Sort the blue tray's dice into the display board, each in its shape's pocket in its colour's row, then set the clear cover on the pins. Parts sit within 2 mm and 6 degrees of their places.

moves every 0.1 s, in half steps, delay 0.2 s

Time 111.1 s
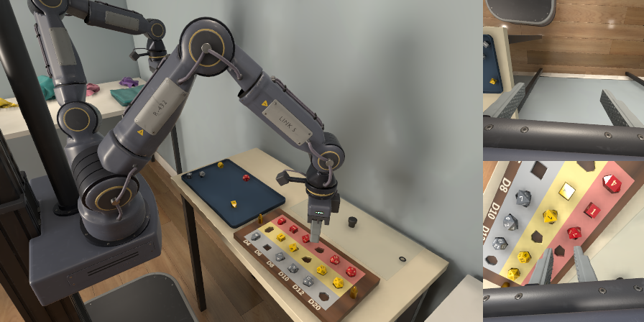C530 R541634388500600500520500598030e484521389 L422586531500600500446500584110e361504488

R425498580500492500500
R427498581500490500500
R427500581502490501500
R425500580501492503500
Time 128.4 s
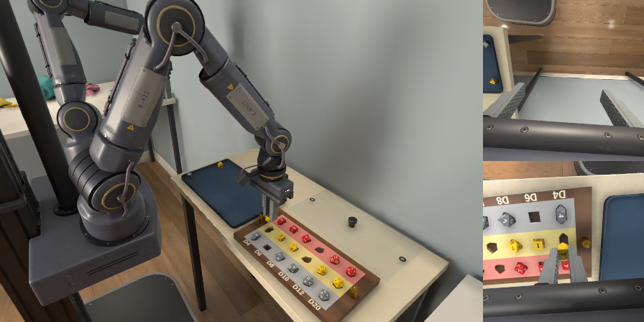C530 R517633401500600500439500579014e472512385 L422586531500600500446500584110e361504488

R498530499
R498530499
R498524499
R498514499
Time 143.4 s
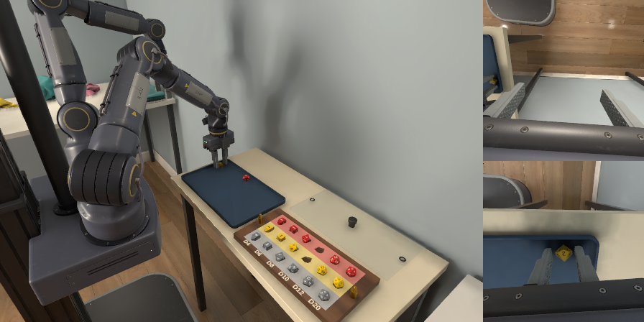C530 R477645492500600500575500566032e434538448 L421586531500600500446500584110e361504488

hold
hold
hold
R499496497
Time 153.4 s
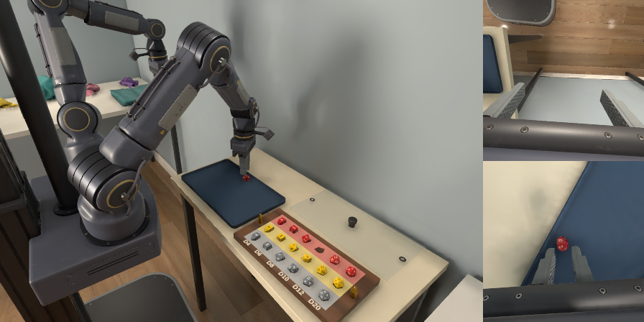C530 R501638469500600500468500405024e480528413 L422586531500600500446500584110e361504488

R498510499502498501500e499504508
R496522498e501510513
R496526498500498500500e505514513
R498524499
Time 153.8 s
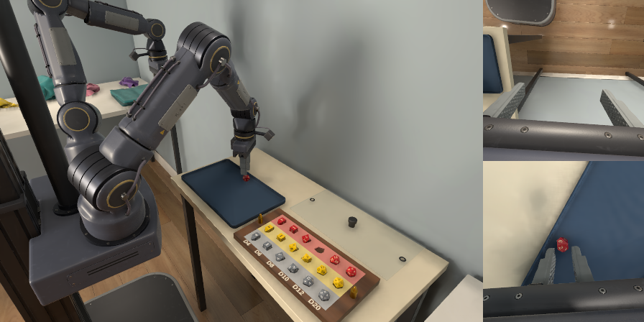C530 R501639469500600500468500405024e480528414 L422586531500600500446500584110e361504488

R501518498
R501510498
hold
hold
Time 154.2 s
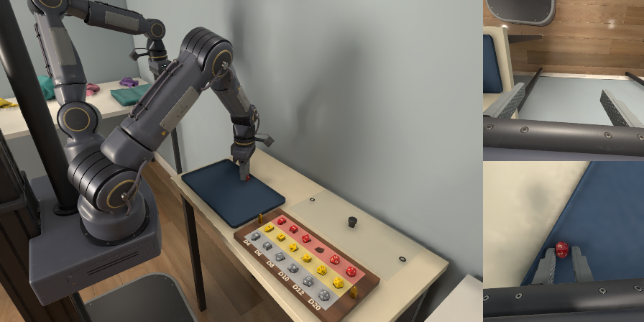C530 R501644469500600500469500405024e481531416 L422586531500600500446500584110e361504488

R499498497500500500476
hold
hold
hold
hold
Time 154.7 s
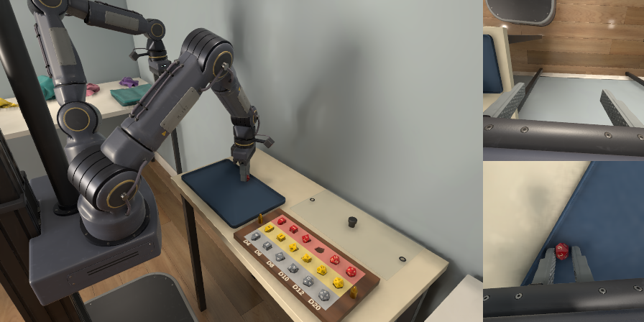C530 R501645469500600500469500405020e481531416 L422586531500600500446500584110e361504488

hold
R499496497
R499486497
R499472497
R500458496500506500500
R504450491500514500500
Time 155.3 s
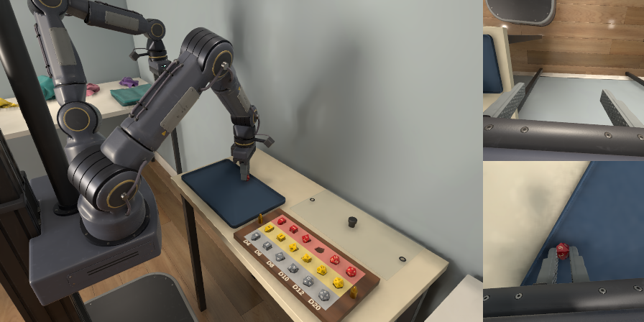C530 R501644469500600500469500405017e481530416 L422586531500600500446500584110e361504488

R511454476500526500500
R519464462500534500500
R525480448500538500500
R532492438500540500500
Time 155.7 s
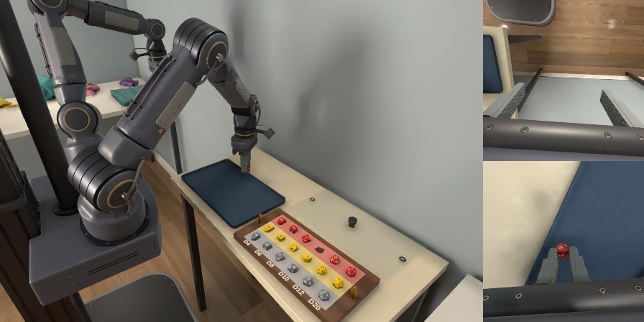C530 R502634466500600500459500409017e479525411 L421586531500600500446500584110e361504488

R534498434500538500500
R534500434500538500500
R534500434500540500500
R534498434500540500500
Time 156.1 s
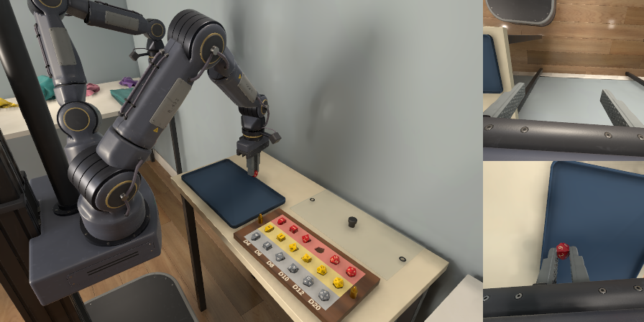C530 R508632454500600500435500424017e478521403 L422586531500600500446500584110e361504488

R531498435498538499500
R533498436498538499500
R533500436500538500500
R534500434500538500500
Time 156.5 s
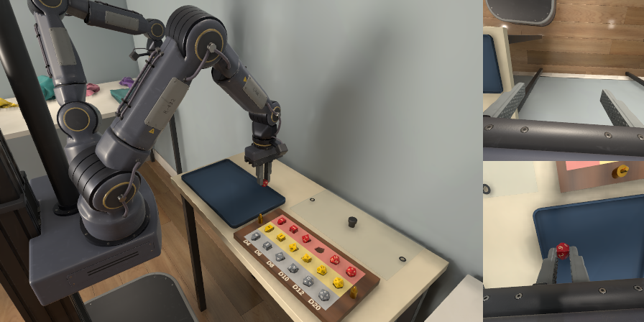C530 R515632442500600500417500444017e479519397 L422586531500600500446500584110e361504488

R534498434500538500500
R533498436500538500500
R533498436500538500500
R532500438500538500500
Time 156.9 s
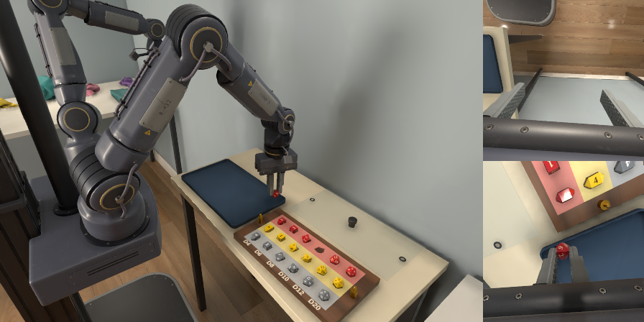C530 R524632426500600500404500473017e480518391 L422586531500600500446500584110e361504488

R534500434500540500500e506502487
R531498435500538500500
R531498435500538500500
R534498434498538499500
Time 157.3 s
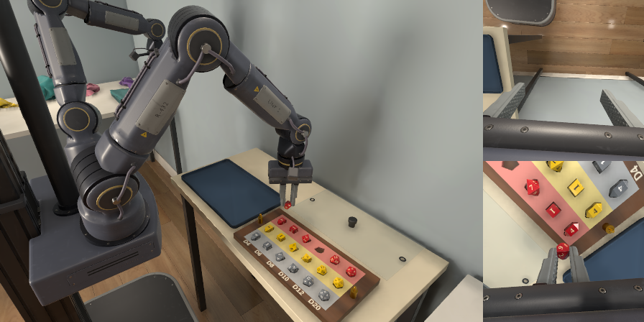C530 R531632413500600500400500503017e481519387 L422586531500600500446500584110e361504488

R534498434498538499500
R533500436501538498500
R532502438501538498500
R532504438500538500500
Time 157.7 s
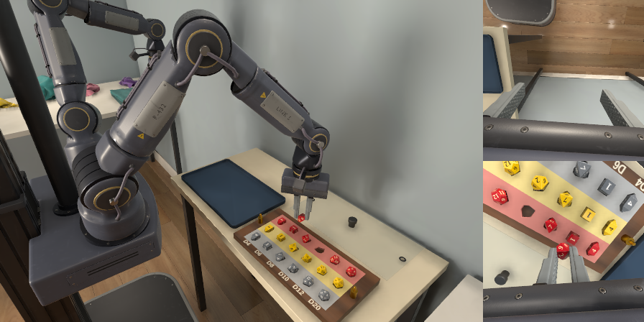C530 R538632400500600500404500528017e483520383 L422586531500600500446500584110e361504488

R526508446500540500500
R519514458500538500500
R512514473500538500500
R507512485500542500500
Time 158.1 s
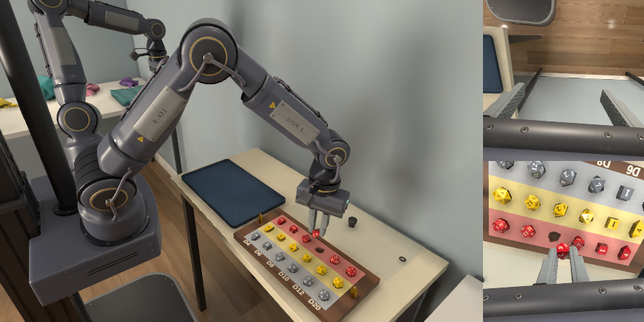C530 R546633386500600500418500558017e487523380 L422586531500600500446500584110e361504488

R502506495499560497500
R498502499499578497500
R497498501500588500500
R498498499502590501500e502506536
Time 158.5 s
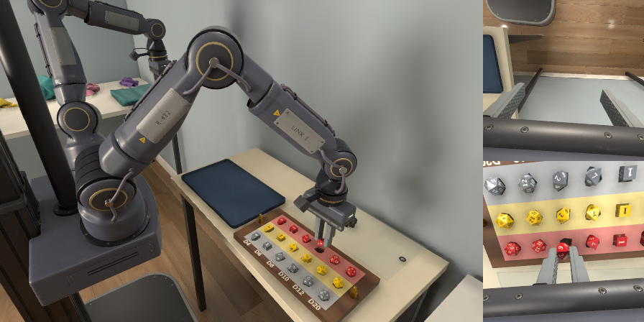C530 R548636382500600500444500583017e489525382 L422586531500600500446500584110e361504488

R498498499502588501500
R498498499500586500500
R498498499500564500500
R500498500500538500500
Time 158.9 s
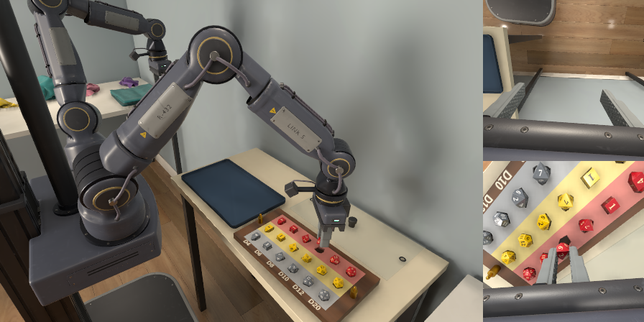C530 R548636382500600500507500600017e489526388 L422586531500600500446500584110e361504488

R498500499500518500500
hold
hold
hold
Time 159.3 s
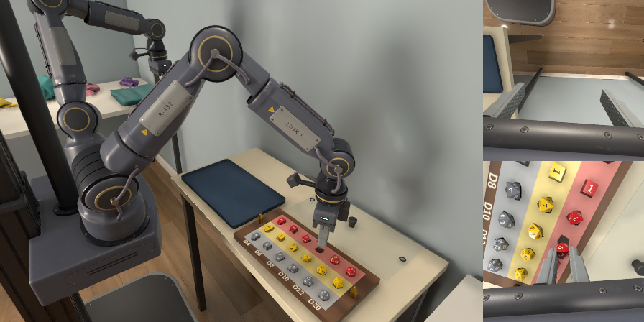C530 R548636382500600500540500592017e489527392 L422586531500600500446500584110e361504488

hold
hold
R497498501
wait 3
R498510499500502500500
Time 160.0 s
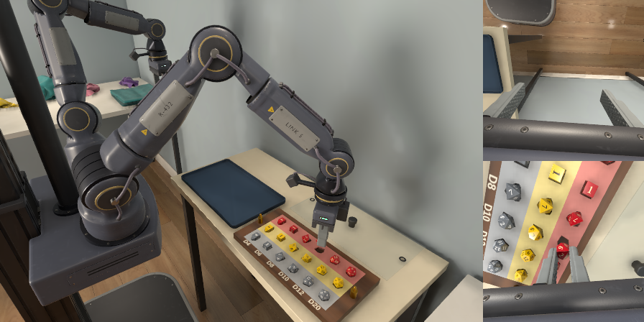C530 R548636382500600500540500592017e489526392 L422586531500600500446500584110e361504488

R499522497500504500500
R501528498
R500524500
R497518501
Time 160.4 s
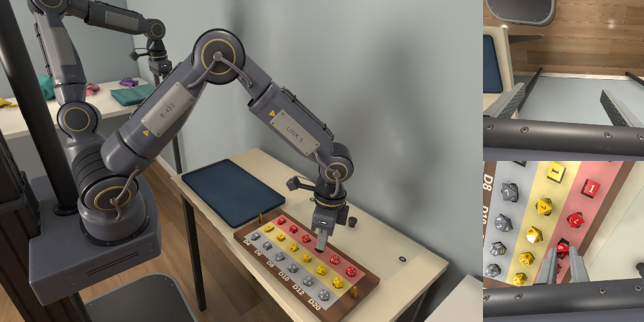C530 R548639382500600500541500591017e490528392 L422586531500600500446500584110e361504488

R498508499500500500510
R498502499500500500508
hold
hold
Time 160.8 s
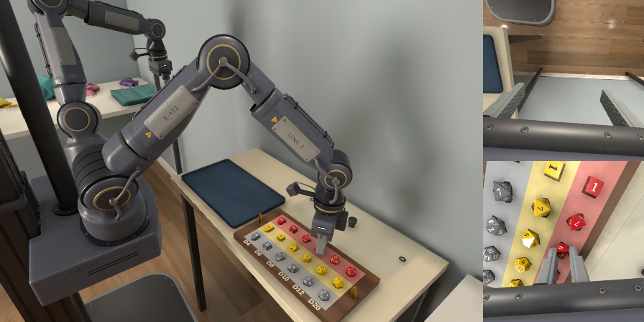C530 R548643382500600500541500591017e492530393 L422586531500600500446500584110e361504488

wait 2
R498496499
R498484499
R498468499
R500458500501494498500
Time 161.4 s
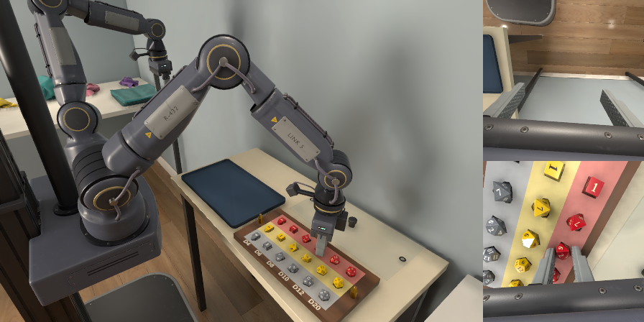C530 R548643382500600500541500591025e492530393 L422586531500600500446500584110e361504488

R503458503500488500511
R510472511500478500500
R518490519500470500500
R527498523500466500500
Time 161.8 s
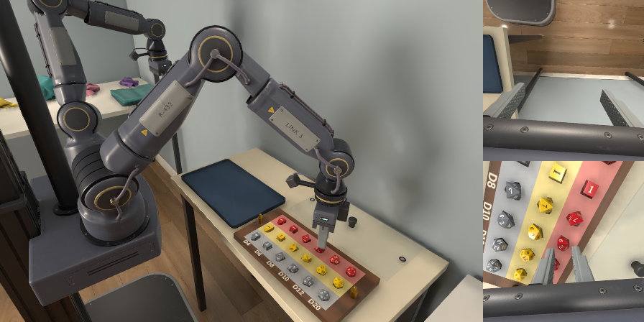C530 R548635382500600500537500593025e488526391 L422586531500600500446500584110e361504488

R532500527500466500500
R533500530500464500500
R532498532500464500500
R532498532501466498500
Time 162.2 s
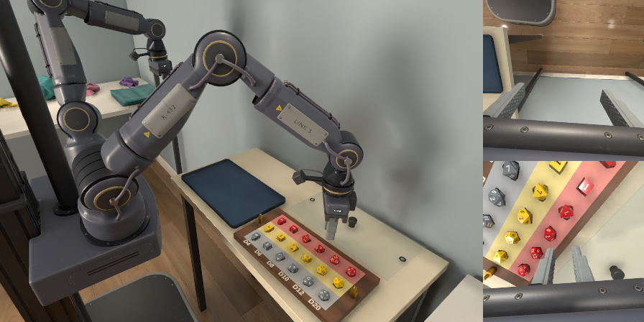C530 R553634387500600500517500598025e491529392 L422586531500600500446500584110e361504488

R532498532501466498500
R533498530500466500500
R533498530500466500500
R532500532500466500500
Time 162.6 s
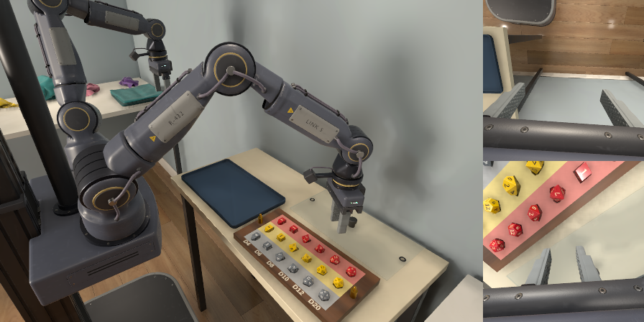C530 R561634394500600500487500599036e494534393 L422586531500600500446500584110e361504488

R532500532500466500500
R533500530501466498500
R533502530501466498500
R528506526500468500500
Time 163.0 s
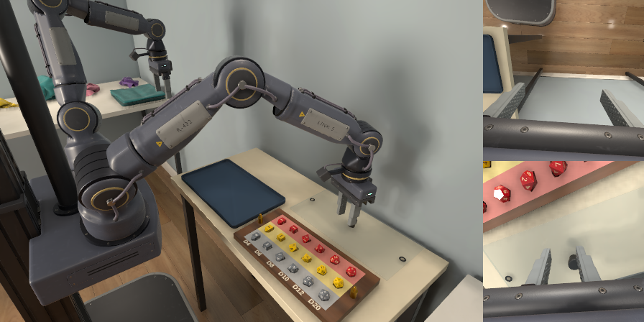C530 R568634401499600500463500593036e499540394 L422586531500600500446500584110e361504488

R521510521500472500500
R513512510501480498500
R506510507501486498500
hold
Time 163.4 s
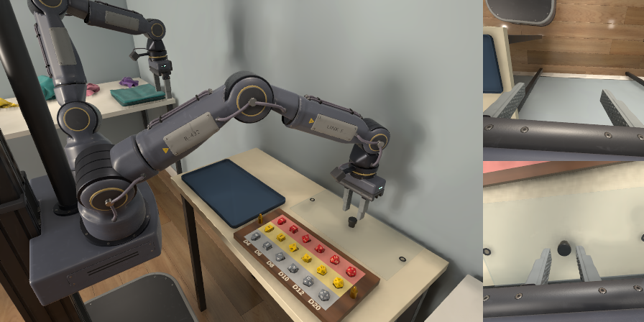C530 R575635407500600500442500581036e502548396 L422586531500600500446500584110e361504488

R498500499500498500500
hold
hold
R500510500
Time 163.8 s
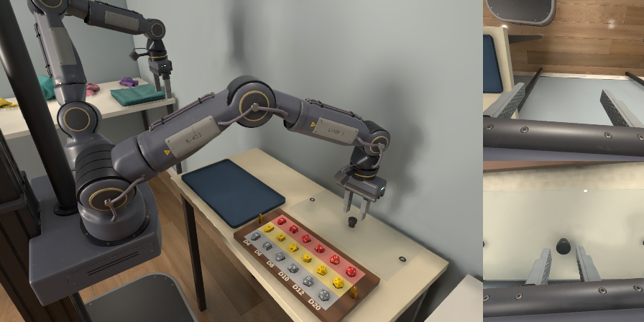C530 R576637408500600500436500577036e503550396 L422586531500600500446500584110e361504488

R500522500
R498530499
R498528499
R498520499
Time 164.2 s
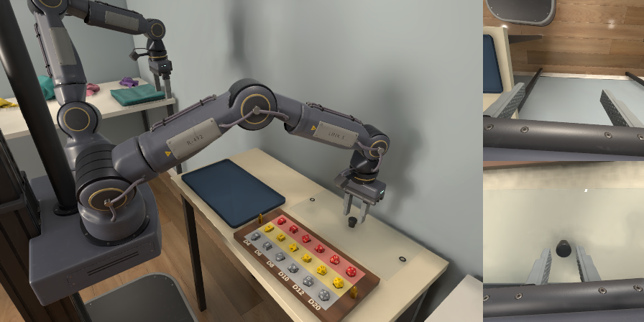C530 R576640408500600500436500577036e504552396 L422586531500600500446500584110e361504488

R498510499
hold
hold
R497498501500500500465
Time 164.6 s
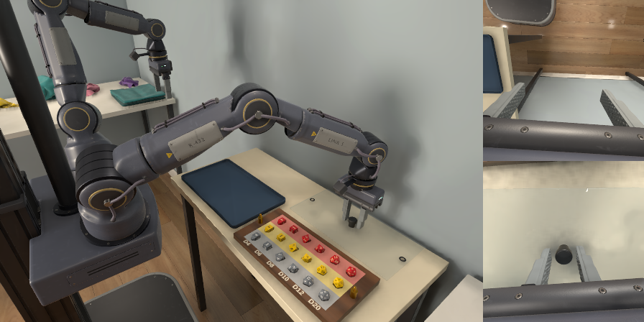C530 R576645408500600500436500577036e505554396 L422586531500600500446500584110e361504488

hold
hold
hold
hold
hold
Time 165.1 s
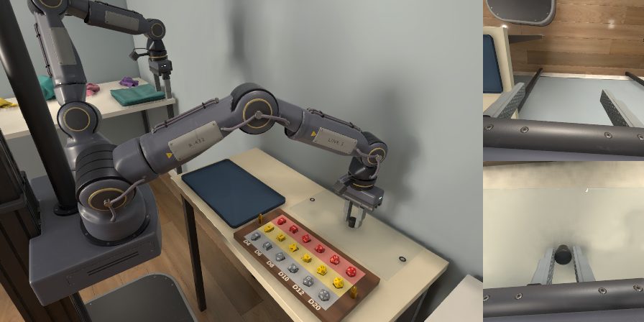C530 R576645408500600500436500577024e505554396 L422586531500600500446500584110e361504488

R498496499
R498484499
R498470499
R495454496
R487446490
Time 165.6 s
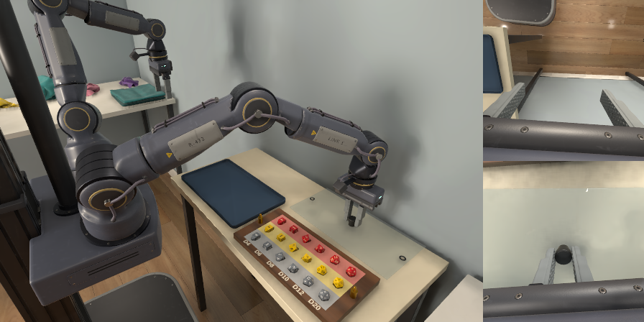C530 R576644408500600500436500577023e505553396 L422586531500600500446500584110e361504488

R470446480e474444495
R449454466500498500500e464430488
R431464454500496500500e456422476
R420474444e450422469
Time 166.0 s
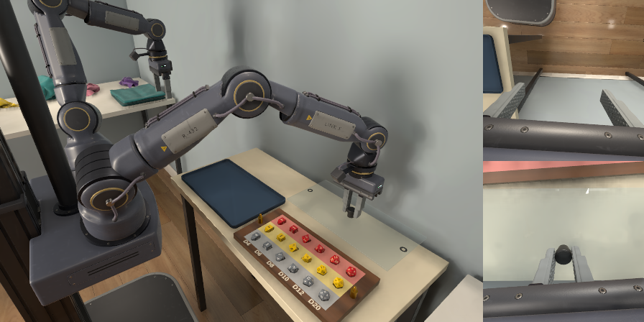C530 R571633405500600500436500577023e501545395 L422586531500600500446500584110e361504488

R416484443
R414492442499498502500
R413498444
R415500445500498500500
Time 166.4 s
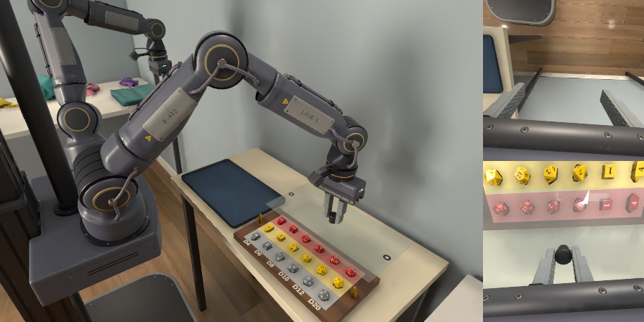C530 R557629395501600500435500576023e490528388 L422586531500600500446500584110e361504488

R428502450500498500500
R441504461499498502500
R465506476499498502500
R480504487
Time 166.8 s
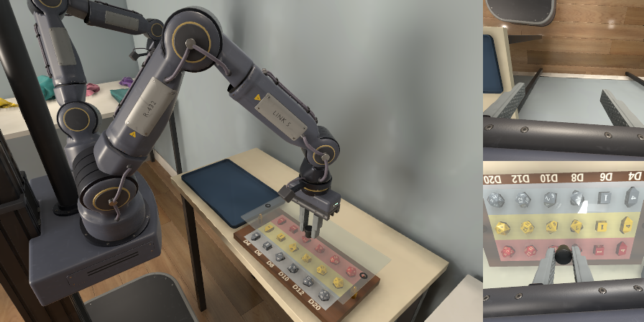C530 R538629382501600500433500574023e481518380 L422586531500600500446500584110e361504488

hold
R496498498
hold
hold
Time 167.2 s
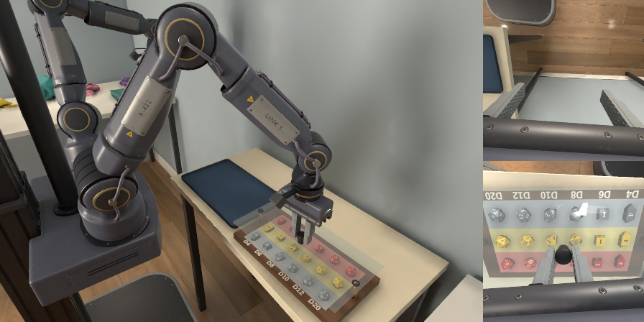C530 R534631379500600500433500574023e479516378 L422586531500600500446500584110e361504488

R498500499
R500502500
R500506500
R498508499
R498512499
R498512499
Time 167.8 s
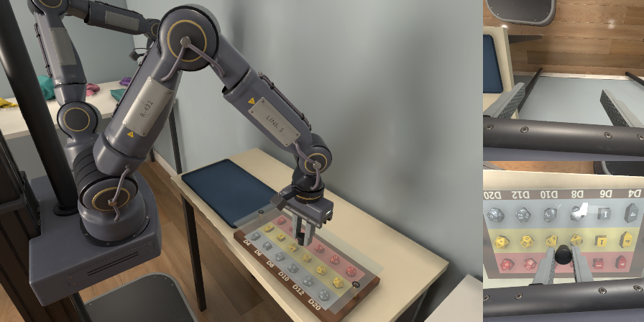C530 R534632379500600500433500574023e480517378 L422586531500600500446500584110e361504488

R498510499
R498506499
R498502499
hold
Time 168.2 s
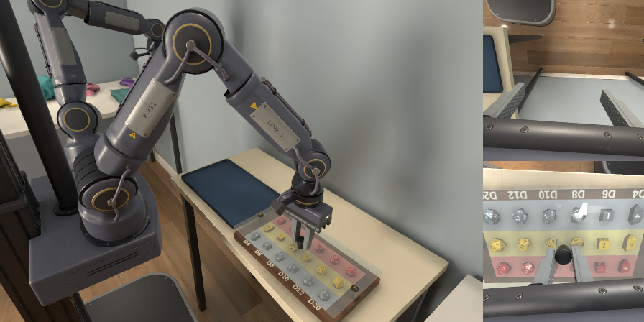C530 R534635379500600500433500574023e481518378 L422586531500600500446500584110e361504488

hold
R498498499500500500513
hold
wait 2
R498496499
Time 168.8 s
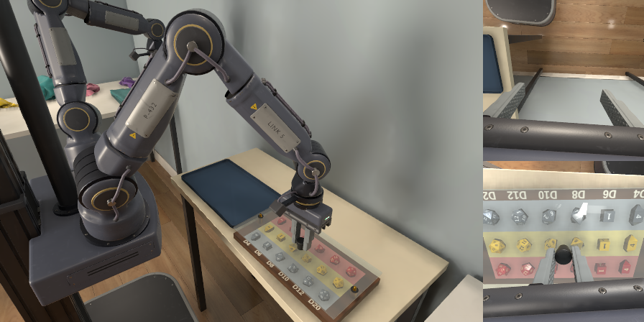C530 R534636379500600500433500574024e482519378 L422586531500600500446500584110e361504488

R498482499
R498464499501500498509
R496444498
R491430496500498500515
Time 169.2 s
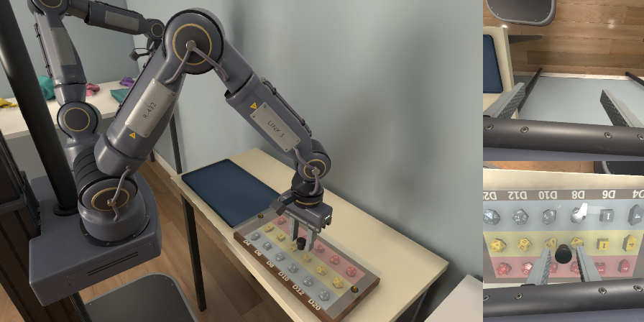C530 R534635379500600500433500574036e481518378 L422586531500600500446500584110e361504488

R483418490
R475412482
R469422477
R468440479
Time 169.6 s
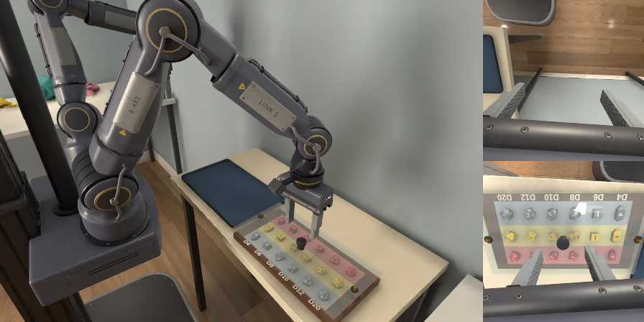C530 R533622379500600500432500573060e472511374 L422586531500600500446500584110e361504488

R476462485
R484480491
hold
R497498497
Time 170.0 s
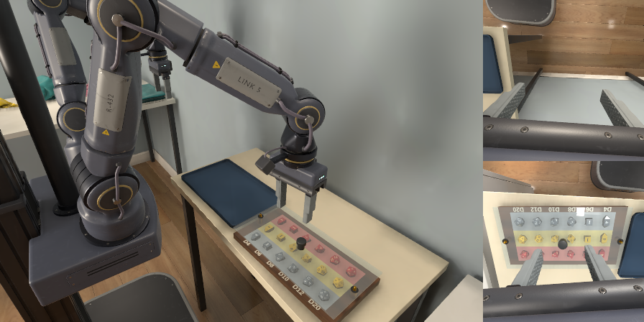C530 R527606374501600500432500573060e460506367 L422586531500600500446500584110e361504488

hold
R498498499
hold
hold
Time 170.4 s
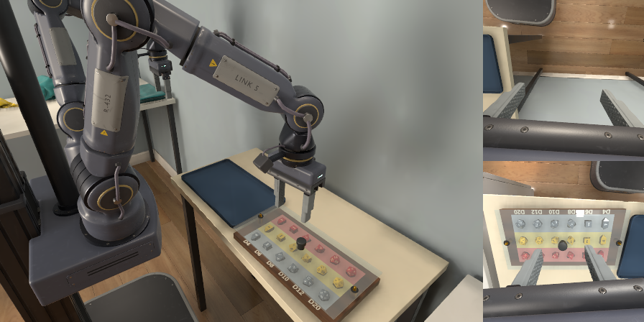C530 R526606374500600500432500573060e459506366 L422586531500600500446500584110e361504488

hold
hold
hold
hold
